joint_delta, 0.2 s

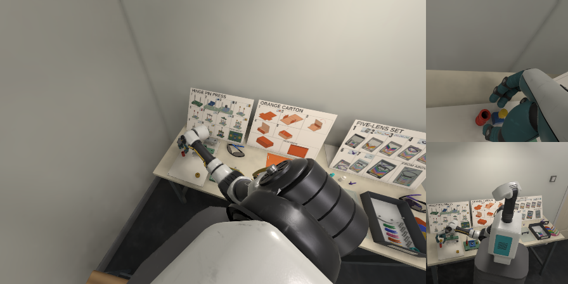R joints 19 10 77 24 -59 1, 553 -258 59, 0 26 -97, 100 -3 -1, 33, tips 15 23 125, 24 71 126, 6 71 126, -10 40 66, -22 39 60. Torso joints 454. Base. Head -41 51. Camera 50 -54 763, 47 -42 -78, -66 -75 0

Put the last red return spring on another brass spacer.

R506498485505509486501t500500500i500499500m500499500r500500500l501501499 B500500500
